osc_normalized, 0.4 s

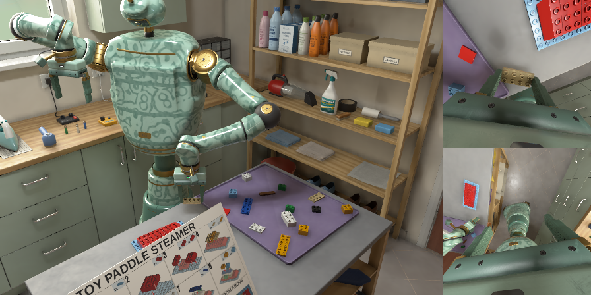R 403 -84 446, 0 0 -100, 0 -100 0, 110. L 306 275 62, 0 0 -100, 35 -94 0, 63. Base. Camera 1313 772 838, -83 -31 -45, -35 94 -1

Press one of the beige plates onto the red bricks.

[0.000, 0.000, 0.000, 0.000, 0.000, 0.000, -1.00, 0.664, -0.182, 0.003, 0.001, -0.002, -0.771, 0.04, 0.000, 0.000, 0.000]
